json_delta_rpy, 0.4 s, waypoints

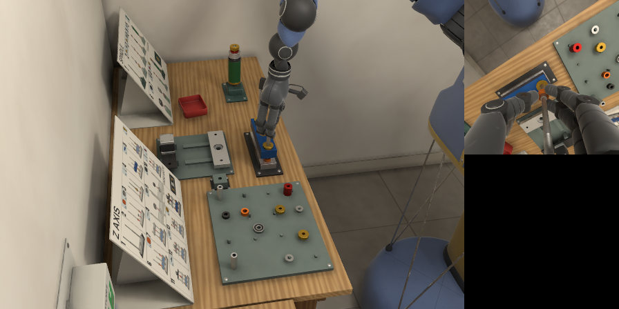R 672 -157 137, 8 -1 -100, 57 82 3, 9, tips 0 -17 176, 15 15 178, -15 15 178. Base. Camera 961 933 976, -12 -76 -64, -99 16 0

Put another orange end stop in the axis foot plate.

{"arm": {"position": {"x": -1.7, "y": 2.3, "z": -8.0}, "rotation": {"roll": -3.8, "pitch": -17.0, "yaw": 0.6}, "grip": 0.00, "thumb": {"thumb_x": 0.0, "thumb_y": 9.8, "thumb_z": -3.8}, "index": {"index_x": 0.0, "index_y": -8.0, "index_z": -2.7}, "middle": {"middle_x": 0.0, "middle_y": -3.8, "middle_z": -0.3}}, "base": {"forward": 0.1, "left": 0.0, "turn_left": 0.0}}
